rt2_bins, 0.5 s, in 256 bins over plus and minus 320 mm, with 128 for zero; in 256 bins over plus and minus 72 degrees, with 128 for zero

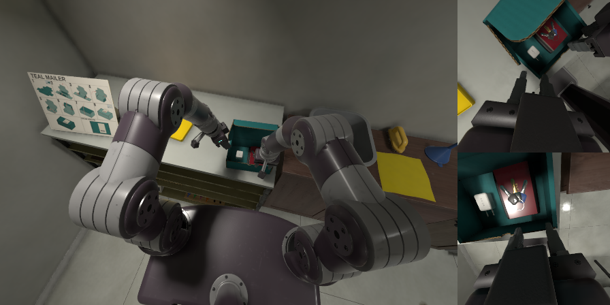R 405 -86 938, 16 0 -99, -2 -100 0, 48. L 439 90 1027, 20 -32 -93, -84 -54 0, 30. Base. Head 9 59. Camera 5 11 1676, 51 8 -86, 15 -99 0

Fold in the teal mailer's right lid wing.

0 128 128 128 128 128 128 124 137 126 96 126 126 74 23 128 128 128 128 128
